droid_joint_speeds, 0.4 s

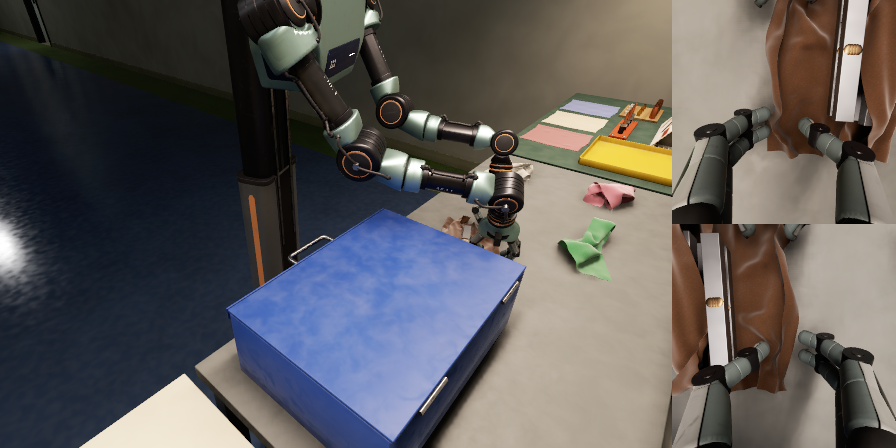R joints 26 -10 59 13 -80 2, 564 -60 853, 7 37 -93, 100 -1 7, 31, tips 0 -25 145, 12 24 147, -12 24 147. L joints 24 -10 63 8 -82 3, 557 82 852, 7 -29 -95, -100 -1 -7, 31, tips 0 25 146, 12 -23 146, -12 -23 146. Torso joints 849. Base. Camera 468 -963 1458, -29 79 -54, 94 35 0

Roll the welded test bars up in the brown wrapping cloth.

[0.01, 0.00, -0.06, 0.00, 0.05, -0.01, 0.76, 0.000, 0.000, 0.000, 0.000, 0.000, 0.000, 0.000, 0.000, 0.000, 0.01, 0.01, -0.05, 0.01, 0.04, -0.01, 0.76, 0.000, 0.000, 0.000, 0.000, 0.000, 0.000, 0.000, 0.000, 0.000, 0.000, 0.000, 0.000, 0.000]
